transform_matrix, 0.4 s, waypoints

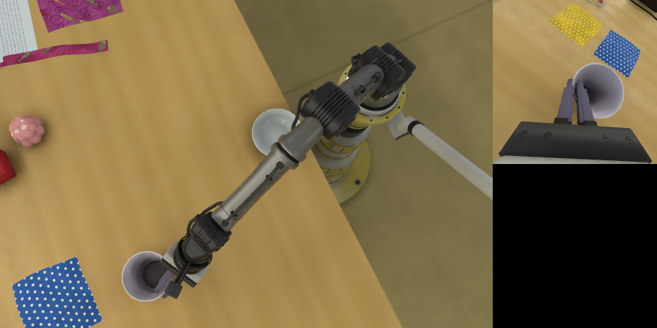R 656 227 99, 61 21 -76, 47 -87 14, 6. Camera 475 240 1125, -9 -17 -98, -90 43 0
matrix: 0.635 0.474 0.609 0.656 0.445 -0.870 0.213 0.227 0.631 0.136 -0.764 0.099; gripper: 0.006

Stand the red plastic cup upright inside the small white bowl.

matrix: 0.635 0.474 0.609 0.648 0.445 -0.870 0.213 0.223 0.631 0.136 -0.764 0.125
